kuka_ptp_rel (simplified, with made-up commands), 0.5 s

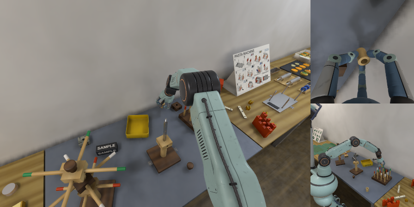R joints 21 54 66 21 33 -38, 669 -230 53, 38 1 -93, 93 3 38, 25, tips 0 -19 146, 19 10 146, -19 10 146. Torso joints 273. Base. Head -29 42. Camera 46 170 730, 65 -35 -67, -48 -88 0

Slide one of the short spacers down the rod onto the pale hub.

PTP_REL {A1 0.25, A2 -13.30, A3 11.82, A4 0.52, A5 4.39, A6 -7.07}
GRIP(10.4)
